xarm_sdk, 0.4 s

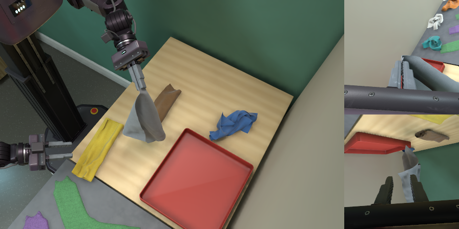R 327 -222 983, 68 67 -31, -70 71 0, 32. L 480 12 1204, 75 -56 -34, -62 -45 -64, 2. Base. Camera 817 -381 1957, -24 42 -88, 85 53 2
right.set_servo_cartesian([326.9, -221.9, 983.1, 179.5, 71.9, -135.8])
right.set_gripper_position(244)
left.set_servo_cartesian([479.8, 12.4, 1203.6, -117.8, -43.6, -106.8])
left.set_gripper_position(17)
base.move(0.0, 0.0, 0.0)

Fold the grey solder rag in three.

right.set_servo_cartesian([326.7, -221.8, 983.2, 179.6, 71.9, -135.7])
left.set_servo_cartesian([485.2, 13.8, 1203.6, -113.0, -29.6, -118.1])
left.set_gripper_position(0)
base.move(-0.1, -0.2, 0.0)
